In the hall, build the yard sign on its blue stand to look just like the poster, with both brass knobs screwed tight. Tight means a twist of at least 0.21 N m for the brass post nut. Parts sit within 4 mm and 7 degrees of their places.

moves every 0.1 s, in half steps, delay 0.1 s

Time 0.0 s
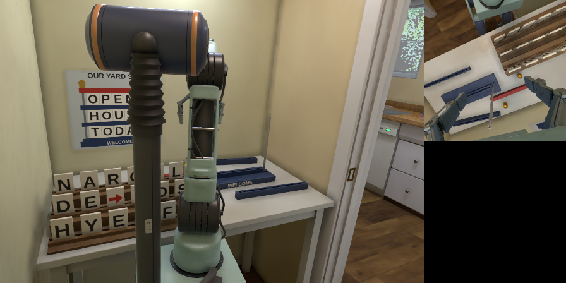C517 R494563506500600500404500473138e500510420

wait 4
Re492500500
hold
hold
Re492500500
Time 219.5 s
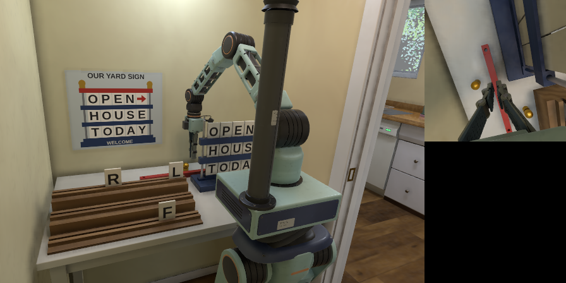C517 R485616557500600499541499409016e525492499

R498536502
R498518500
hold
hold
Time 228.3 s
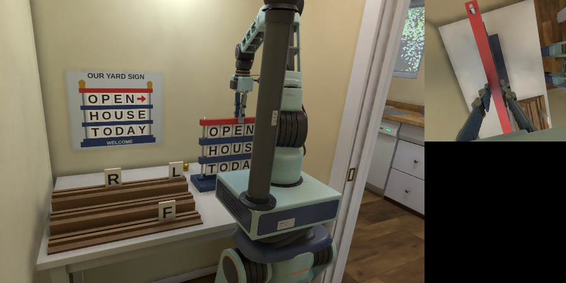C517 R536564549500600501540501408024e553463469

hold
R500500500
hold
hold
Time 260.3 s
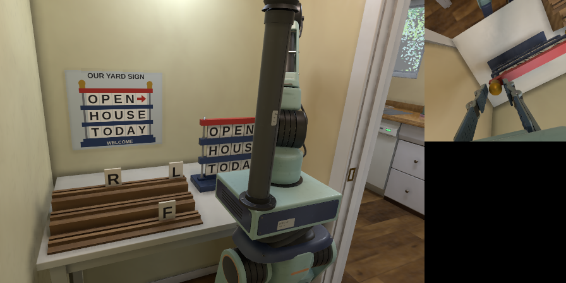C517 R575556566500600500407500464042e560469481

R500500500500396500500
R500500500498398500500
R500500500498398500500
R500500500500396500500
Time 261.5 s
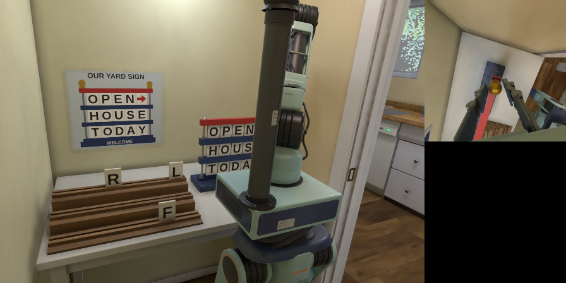C517 R575556566500600500587500451042e570470480

hold
hold
R500500500502500500460
R500500500502500500460
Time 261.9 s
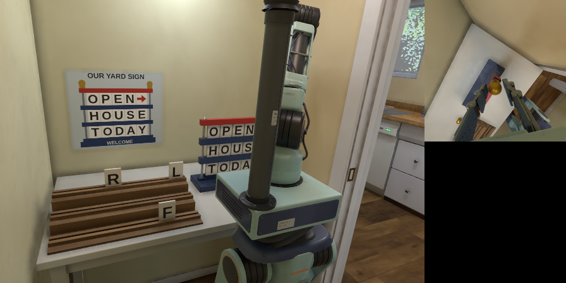C517 R575556566500600500594500467042e571470480

R500500500500500500460
R500500500500500500465
hold
hold
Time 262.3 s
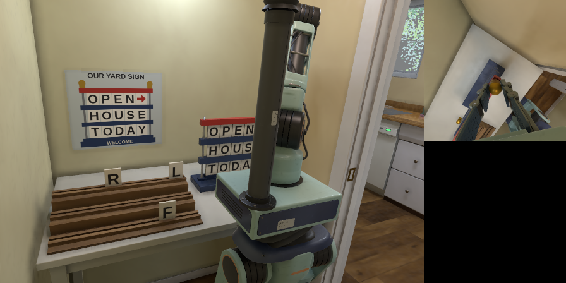C517 R575556566500600500594500467030e571470480

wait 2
R500500500500544500500
R500502500500588500500
R500502500500602500500
R500502500500602500500
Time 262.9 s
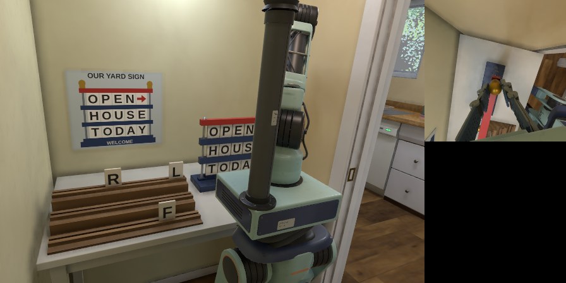C517 R575556566500600500565500424030e569470480

R500502500500602500500
R500500500500604500500
R500500500500604500500
R500500500500604498500
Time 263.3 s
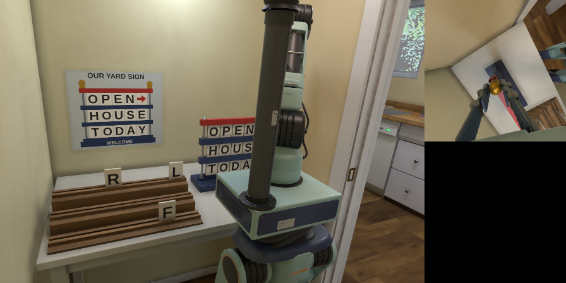C517 R575556566500600500492500400030e565470480

R500500500500600498500
R500500500500602500500
R500500500502604500500
R500500500502604498500
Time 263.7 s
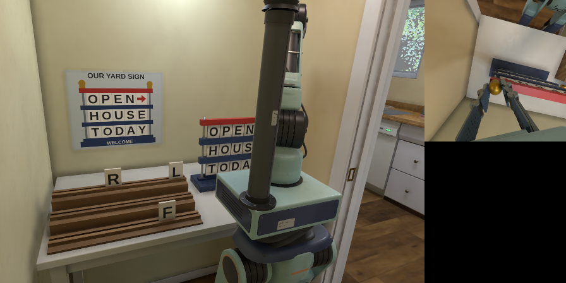C517 R574556566500600500431500427030e562470481

R500500500500604498500
R500500500500604498500
R502500500500602498500
R502500500502604498500
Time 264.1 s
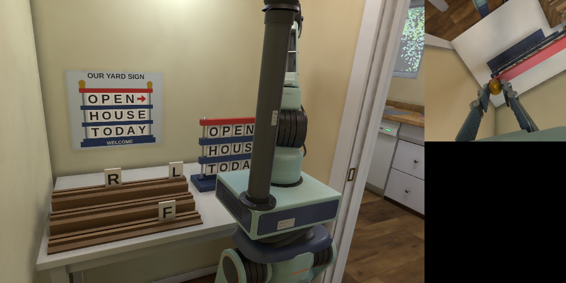C517 R574556566500600500400500498030e559470482

R502500500502602498500
R502500500500602498500
R502500500500602498500
R502500500500604498500
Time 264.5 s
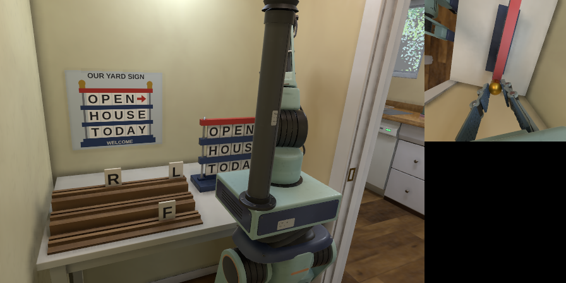C517 R574556566500600500435500576030e554470482

R502500500500602498500
R502500500500602500500
R502500500500602500500
R502500500500602498500
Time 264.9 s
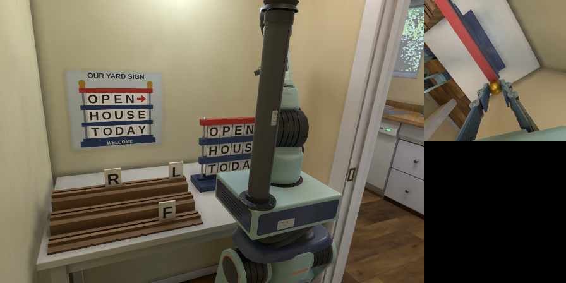C517 R574556566500600500507500600030e550471483

R502500500500604498500
R502500500500604500500
R502500500500602500500
R502500498500602498500
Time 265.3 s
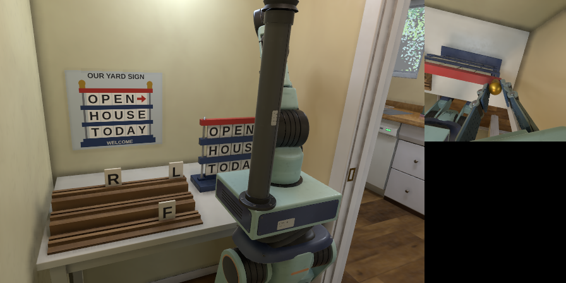C517 R574557566499600500570501572030e547472484

R502500498500602498500
R502500498500596498512
R502500500500560498500
R498500500500520500500
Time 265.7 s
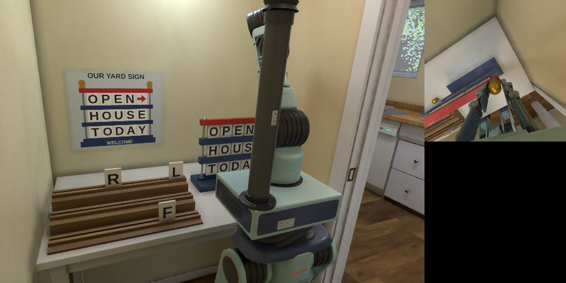C517 R575556566499600500600501508038e543474486

hold
hold
R500500500
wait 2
R500476500
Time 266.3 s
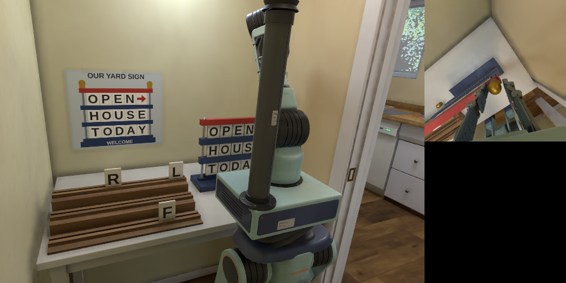C517 R575557566499600500600501505042e542474486

R498448500
R496420494
R490406488500496500508
R479424479500470500500
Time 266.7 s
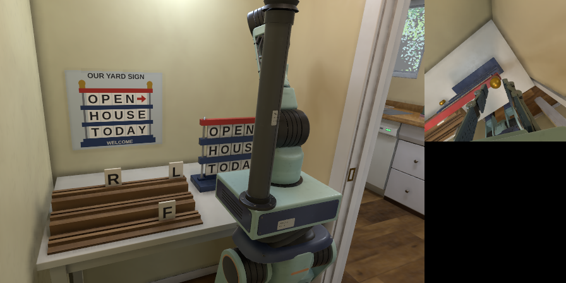C517 R574543565499600500600501505042e543471482

R469452471498442500500
R463480465498424500500
R461494463500414500500
R458500458500412500500
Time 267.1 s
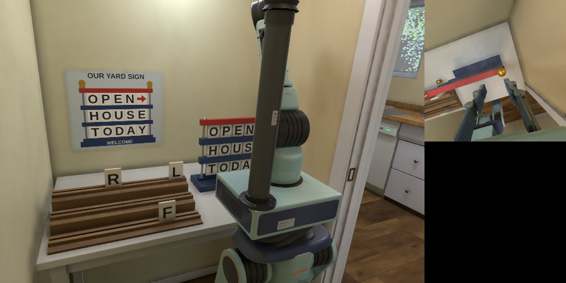C517 R568534560500600500591500542050e544467475

R456502456498412500500
R454506454498412500500
R452506456498412502500
R452504454498412502500
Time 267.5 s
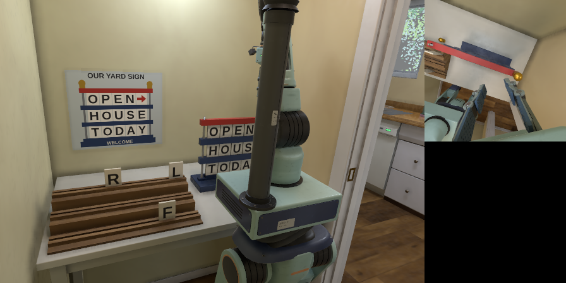C517 R559535550500600500545500589050e546461463

R454504454500414500500
R454506454500414500500
R454506454498414502500
R454506456498412502500
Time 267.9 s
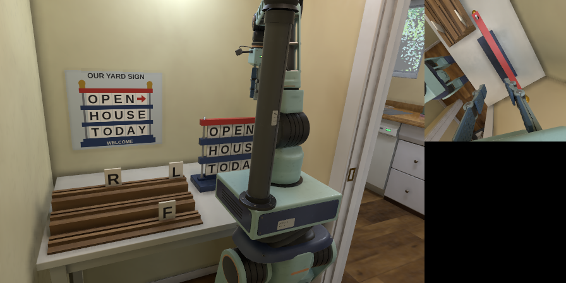C517 R547536538500600501471499596050e550457449

R452506456498410500500
R454504454498414500500
R454504454498414500500
R452506454498412500500
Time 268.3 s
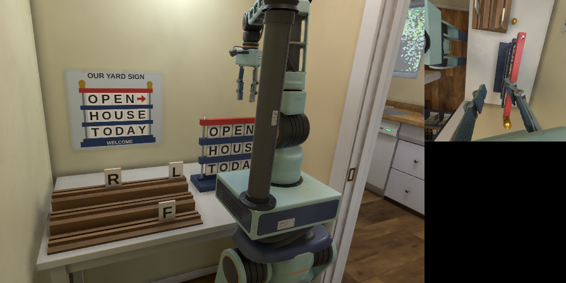C517 R538537529500600500422500563050e553456443

R452508456498412500500
R450514458498414502500
R447522462498418502500
R441536470500436500500
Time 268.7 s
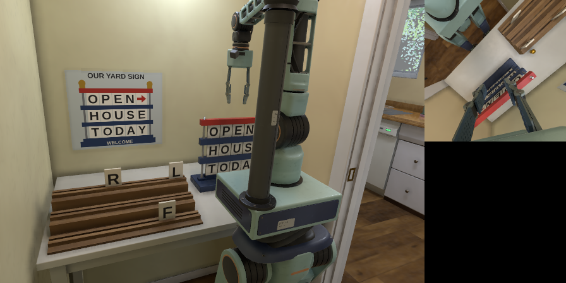C517 R526540518500600500400500493050e556456437

R441544480500460500500
R464530489498480502500
hold
hold
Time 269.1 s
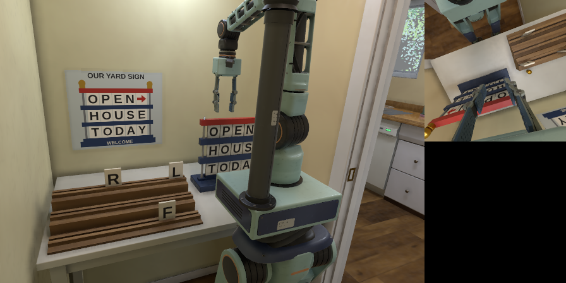C517 R516547514500600500406500466050e554456438

hold
R474532501
R448562504502500498500
R438574504
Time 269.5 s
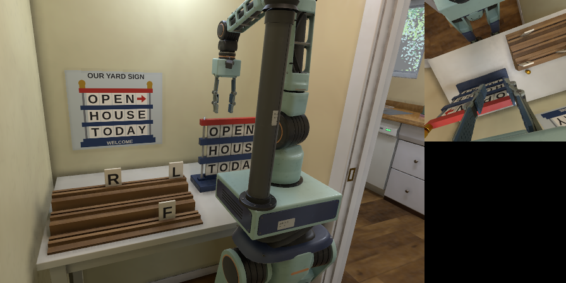C517 R513552514500600500406500466050e551456441

R440574504
R442572504
R440572504
R440572504
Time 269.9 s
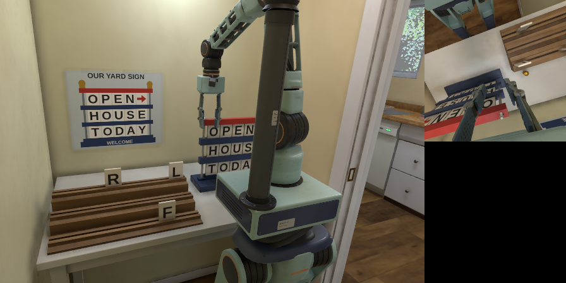C517 R501566515501600500406501466050e543458448

R440572504e441522536
R440572506
R440572504
R442572506
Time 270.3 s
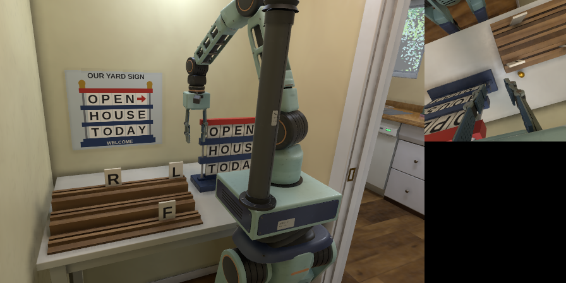C517 R486584516501600500406501466050e527465459

R442572506
R440570504
R442570504
R442570504
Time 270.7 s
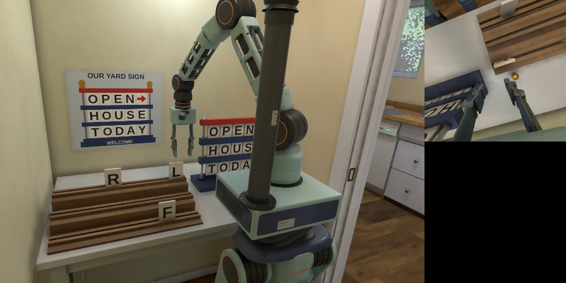C517 R475598517501600500406501466050e517471466

R440572504
R440572504
R444568506
R456554504
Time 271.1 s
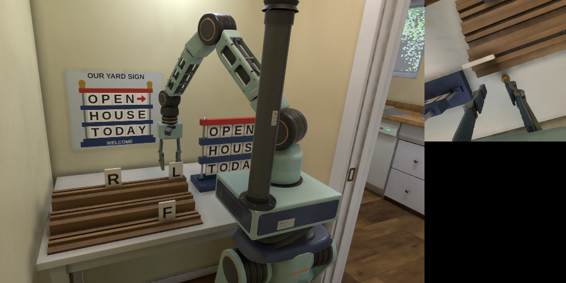C517 R460616518501600500406501466050e501486473

R470538503
R486518503
R496504500
hold
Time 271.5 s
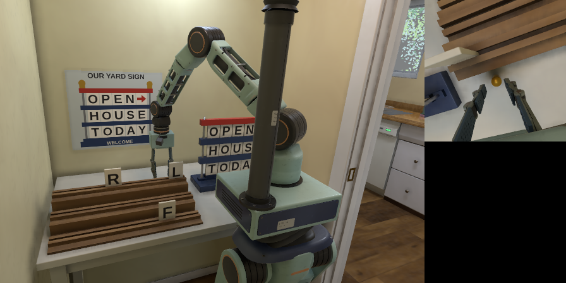C517 R455623518501600500406501466050e498491475

hold
hold
R500512500
R498526498
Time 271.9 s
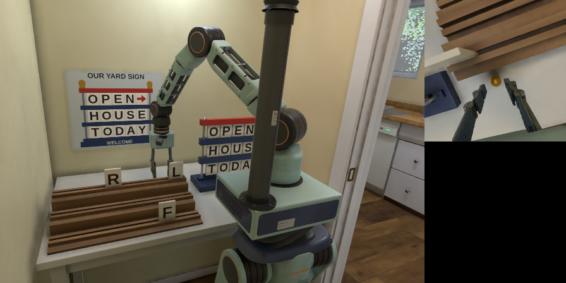C517 R455623518500600500406501466050e498490475

R498536498500500502500
R498538498
R498532500
R498524500
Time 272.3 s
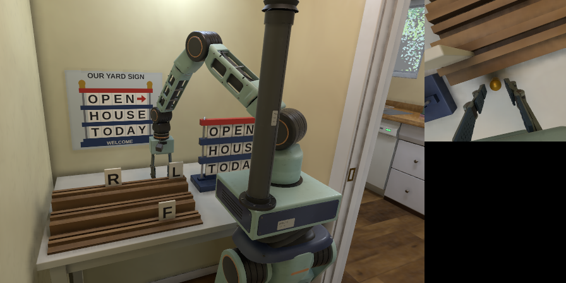C517 R454630518500600500406500466050e496494477

R500516500
R500510500
hold
hold
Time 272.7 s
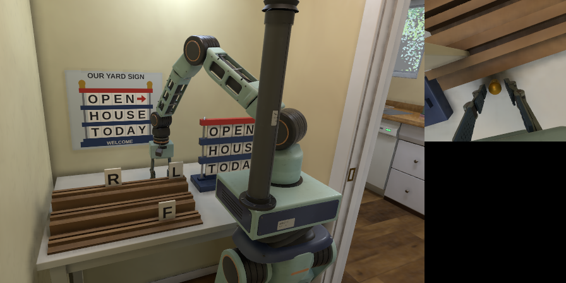C517 R454634518500600500406500466050e494497478

R500498500500500500460
R500500500500500500460
R500500500500500500460
R500500500500500500460
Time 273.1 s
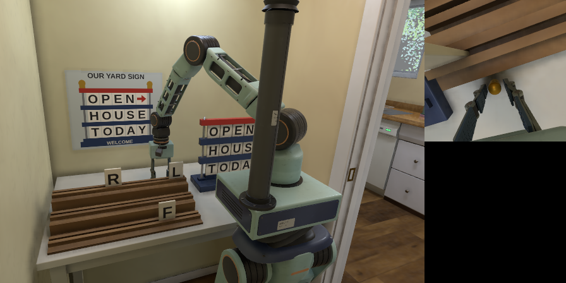C517 R454634518500600500406500466034e494497478

hold
hold
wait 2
R502476500
R502452500500498500500
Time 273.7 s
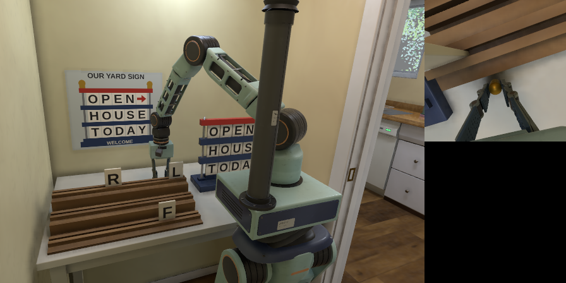C517 R454634518500600500406500466030e494497478

R506428500500492500500
R514416499498482498500
R518420501498454500500
R524434501498428500500
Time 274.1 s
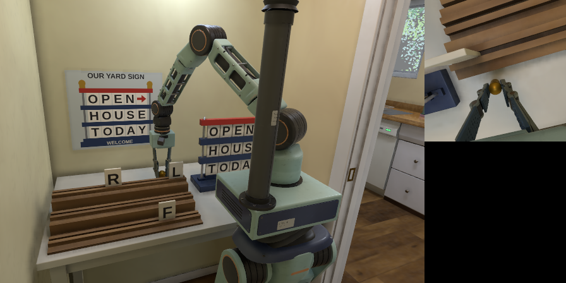C517 R455620518499600500408500460030e500488474

R528440499500416498500
R532436499500414498500
R534436499500416498500
R532436501498416498500
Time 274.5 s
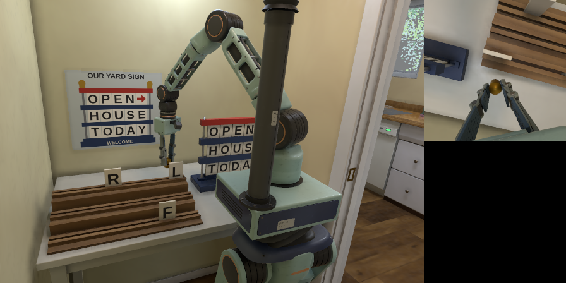C517 R461605518500600500447500415030e513478474

R532434501498416498500
R532432501498414500500
R534436501498416500500
R534434501500414500500
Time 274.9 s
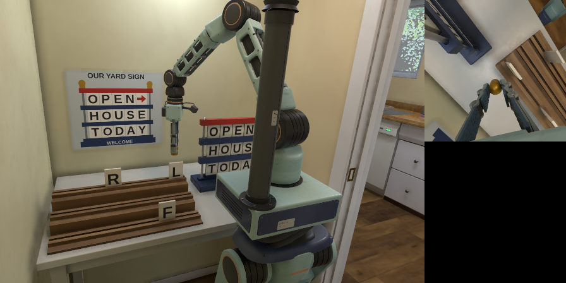C517 R469591518500600500509500400030e525471472

R532434501500414498500
R532434501500414498500
R532434501498414498500
R534434501498414500500
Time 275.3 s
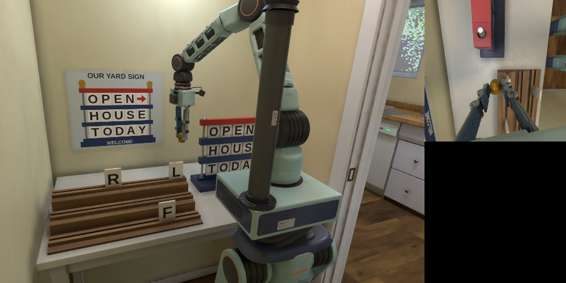C517 R477574518500600501574500433030e538464466

R534436501500416500500
R532438501500416500500
R530444503500414498500
R530452505500418498500
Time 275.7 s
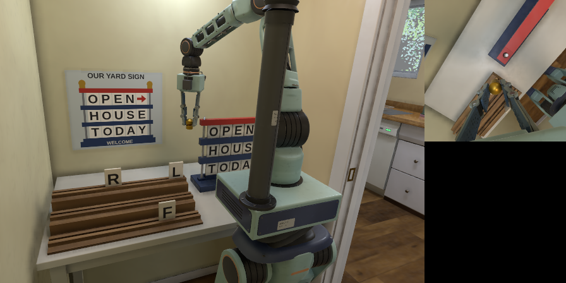C517 R484562518499600501598501483030e543461461

R528462509498436498500
R529470515498458500500
R535476527500480500500
R543482532
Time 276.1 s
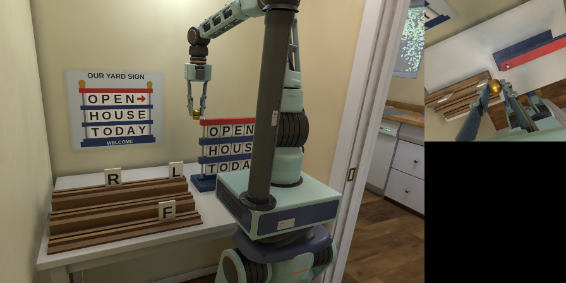C517 R490553520500600500595500531030e547459457

R539492533
R531496529
R517500517
hold
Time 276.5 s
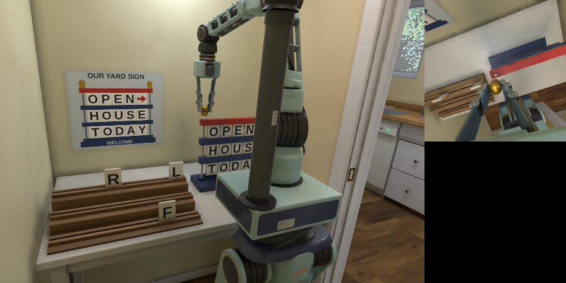C517 R499550528500600500594500533030e549460459

hold
hold
R500500498500498500500
hold
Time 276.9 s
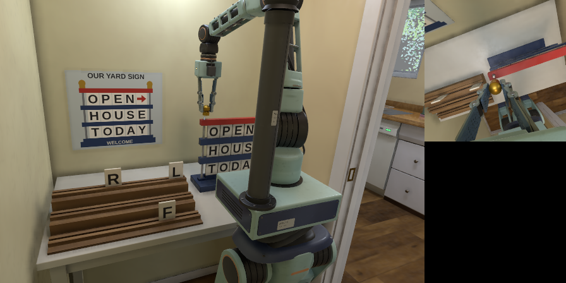C517 R499550528500600501594500533030e549460458

R500498500
hold
hold
hold
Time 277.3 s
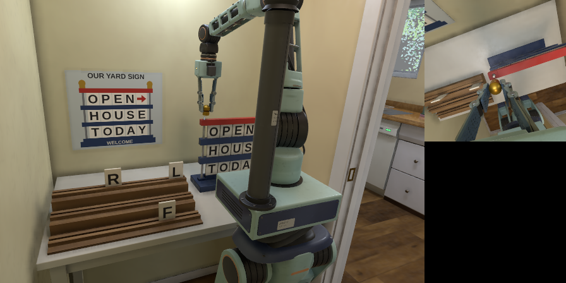C517 R499550528500600501594500534030e549460458

R500502502
R498502506
R496502510
R496502510
R496502510
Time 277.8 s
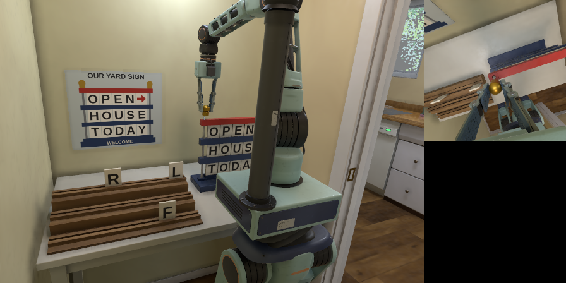C517 R498551529500600500594500534030e549460460

R496502510
R496504510
R496504510
R498506506
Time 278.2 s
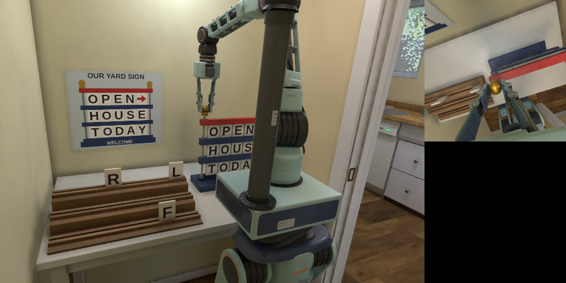C517 R498552532500600500594500534030e548461462

R500510502
R500510500
R500510498
R500512498
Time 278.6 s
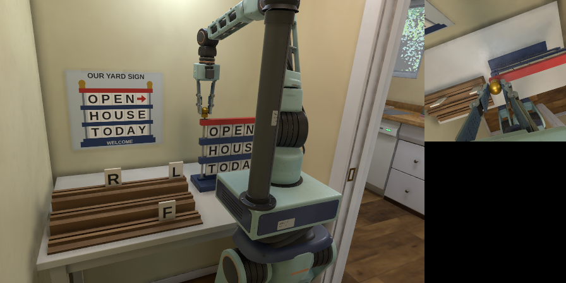C517 R497554532500600501594500534030e548461464

R500512500
R500510500
R500500500
hold
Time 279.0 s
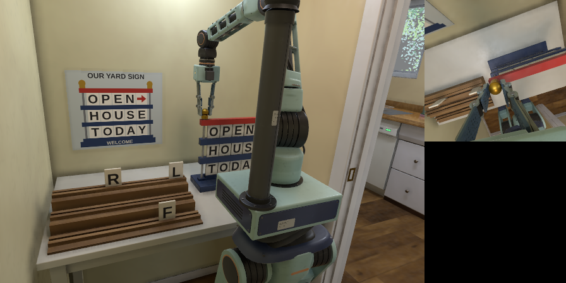C517 R497555532500600501594500534030e548461464

hold
hold
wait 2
R500500500500544500500
R500500500500588500500
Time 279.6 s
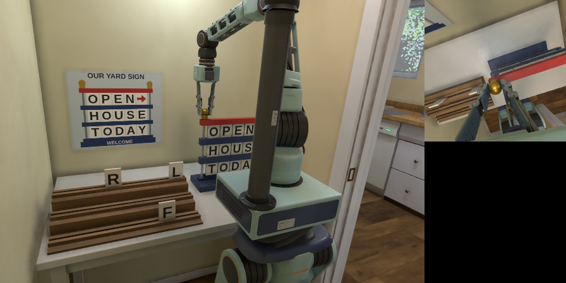C517 R497555532500600501598500521030e548461464

R500500500500602500500
R500500500500604500500
R500500500500604500500
R500500500502604500500
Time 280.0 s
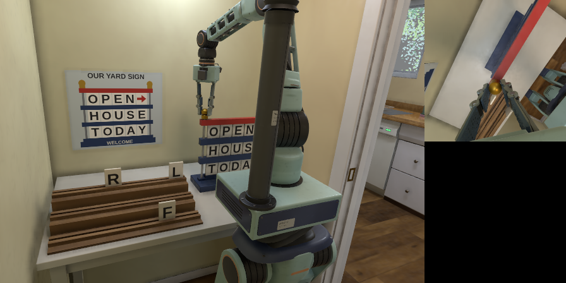C517 R497555532500600500589500454030e546461463

R500500500502602500500
R500500500502602500500
R500500500502604500500
R500500500502602500500
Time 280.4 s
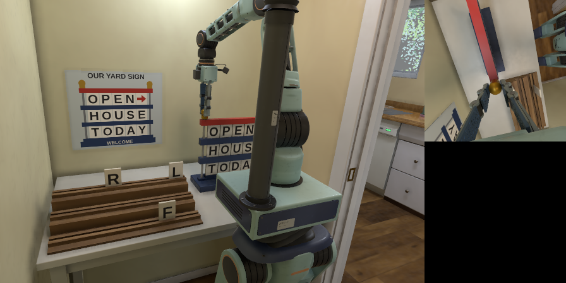C517 R497555532501600500531500405030e544461462

R500500500502602502500
R500500500502604502500
R500500500502604500500
R500500500502604498500
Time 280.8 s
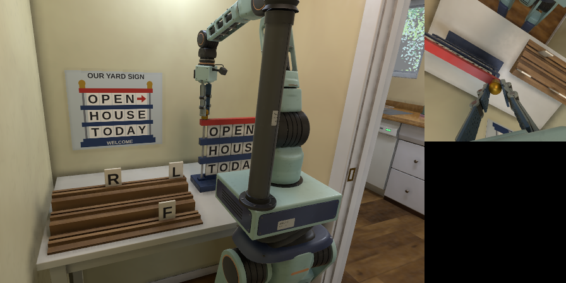C517 R497555532500600499445500416030e542461461

R500500500502602500500
R500500500502602500500
R500500500502602500500
R500500500500602498500
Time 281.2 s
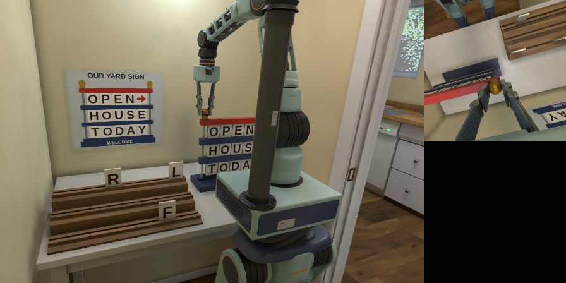C517 R497555532500600500402500480030e541461460

R500500500500602498500
R500500500500602500500
R500500500502602500500
R500500500502604498500
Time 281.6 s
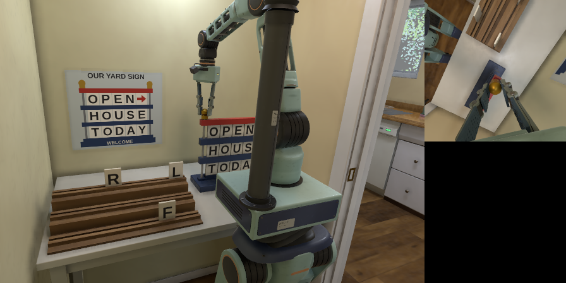C517 R497555532500600500416500554030e540461459

R500500500500604500500
R500500500500602500500
R500500500500602500500
R500500500502602500500
